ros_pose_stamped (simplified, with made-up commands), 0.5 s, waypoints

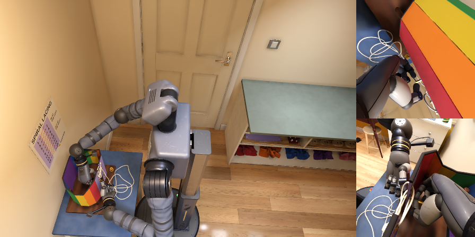R 424 39 192, -40 -11 -91, 0 99 -11, 0, tips 18 37 106, 19 52 108, 6 44 68, -10 42 60, -22 41 55. L 392 35 196, 34 -90 26, -9 24 97, 6, tips 17 -32 106, 18 -63 108, 7 -43 74, -10 -41 65, -21 -39 59. Base. Camera 46 649 1600, -4 -61 -79, -100 -3 7
right_pose: {position: {x: 0.4244, y: 0.0395, z: 0.1922}, orientation: {x: -0.010, y: -0.977, z: 0.056, w: 0.207}}
right_gripper: {position: 0.0000}
right_thumb: {thumb_x: 0.0175, thumb_y: 0.0367, thumb_z: 0.1061}
right_index: {index_x: 0.0190, index_y: 0.0521, index_z: 0.1080}
right_middle: {middle_x: 0.0060, middle_y: 0.0439, middle_z: 0.0681}
right_ring: {ring_x: -0.0099, ring_y: 0.0416, ring_z: 0.0600}
right_little: {little_x: -0.0218, little_y: 0.0406, little_z: 0.0548}
left_pose: {position: {x: 0.3922, y: 0.0354, z: 0.1964}, orientation: {x: 0.600, y: 0.111, z: 0.141, w: 0.780}}
left_gripper: {position: 0.0060}
left_thumb: {thumb_x: 0.0170, thumb_y: -0.0319, thumb_z: 0.1064}
left_index: {index_x: 0.0179, index_y: -0.0627, index_z: 0.1084}
left_middle: {middle_x: 0.0065, middle_y: -0.0432, middle_z: 0.0739}
left_ring: {ring_x: -0.0101, ring_y: -0.0412, ring_z: 0.0646}
left_little: {little_x: -0.0215, little_y: -0.0388, little_z: 0.0590}
base: {forward: 0.0000, left: 0.0000, turn_left: 0.000}

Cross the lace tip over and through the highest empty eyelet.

right_pose: {position: {x: 0.4600, y: 0.0386, z: 0.2121}, orientation: {x: -0.008, y: -0.980, z: 0.045, w: 0.191}}
right_thumb: {thumb_x: 0.0176, thumb_y: 0.0389, thumb_z: 0.1053}
right_index: {index_x: 0.0198, index_y: 0.0502, index_z: 0.1067}
right_middle: {middle_x: 0.0059, middle_y: 0.0439, middle_z: 0.0683}
right_ring: {ring_x: -0.0098, ring_y: 0.0415, ring_z: 0.0596}
right_little: {little_x: -0.0215, little_y: 0.0405, little_z: 0.0550}
left_pose: {position: {x: 0.3745, y: 0.0580, z: 0.2333}, orientation: {x: 0.590, y: 0.110, z: 0.145, w: 0.787}}
left_gripper: {position: 0.0061}
left_index: {index_x: 0.0180, index_y: -0.0627, index_z: 0.1082}
left_middle: {middle_x: 0.0065, middle_y: -0.0435, middle_z: 0.0736}
left_ring: {ring_x: -0.0101, ring_y: -0.0402, ring_z: 0.0655}
left_little: {little_x: -0.0210, little_y: -0.0389, little_z: 0.0590}
base: {forward: -0.0001, left: 0.0000, turn_left: 0.000}
